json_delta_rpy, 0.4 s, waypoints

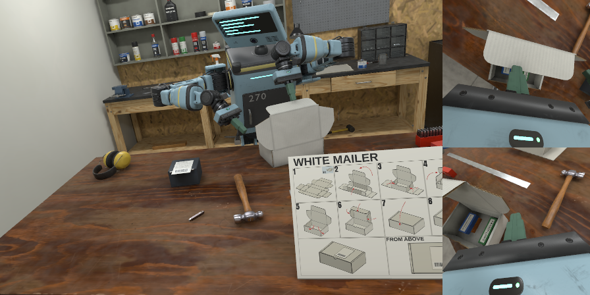R 573 -214 180, 65 49 -58, 60 -80 -1, 0. L 499 24 255, 43 6 -90, 15 -99 1, 0. Base. Camera 1860 -388 633, -93 5 -37, 12 98 -15

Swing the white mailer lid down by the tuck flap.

{"right": {"position": {"x": -0.1, "y": -0.3, "z": 0.7}}, "left": {"position": {"x": 5.7, "y": 1.0, "z": -51.7}, "rotation": {"roll": -0.1, "pitch": 0.3, "yaw": -0.1}}}
